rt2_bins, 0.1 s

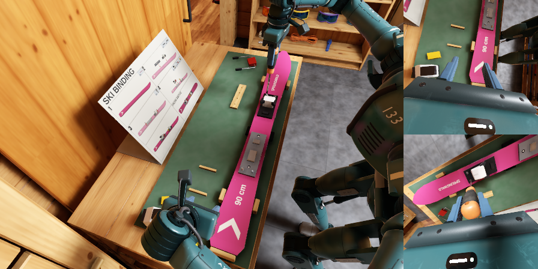R 414 -242 220, -1 0 -100, 19 98 0, 33. L 462 316 168, -2 -62 -79, -100 4 0, 56. Base. Camera 338 536 745, 28 -57 -77, -93 -36 -7

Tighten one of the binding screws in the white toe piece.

0 128 128 127 128 128 136 255 128 128 128 128 128 128 125 128 128 128
